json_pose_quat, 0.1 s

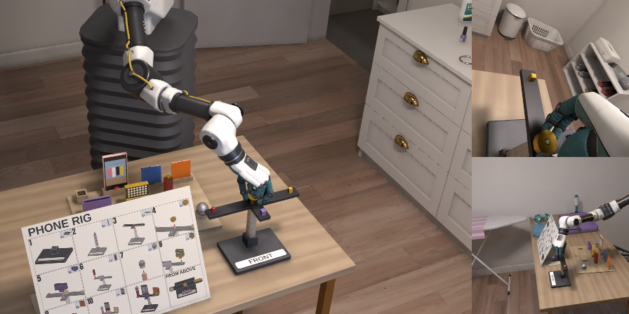R 475 -619 185, -1 0 -100, 100 0 -1, 23, tips 15 28 124, 23 68 125, 6 65 125, -10 40 61, -21 39 55. Base. Camera 660 -2100 1373, -13 80 -58, 98 20 5
{"arm": {"position": [0.475, -0.619, 0.185], "rotation": [0.003, -0.707, -0.708, 0.001], "gripper": 0.023, "thumb": [0.015, 0.028, 0.124], "index": [0.023, 0.068, 0.125], "middle": [0.006, 0.065, 0.125], "ring": [-0.010, 0.040, 0.061], "little": [-0.021, 0.039, 0.055]}, "base": [0.000, 0.000, 0.000]}

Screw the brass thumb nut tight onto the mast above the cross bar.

{"arm": {"position": [0.475, -0.620, 0.186], "rotation": [0.004, -0.806, -0.592, 0.001], "gripper": 0.008, "thumb": [0.018, 0.051, 0.116], "index": [0.022, 0.055, 0.122], "middle": [0.006, 0.054, 0.120], "ring": [-0.010, 0.040, 0.058], "little": [-0.021, 0.039, 0.053]}}
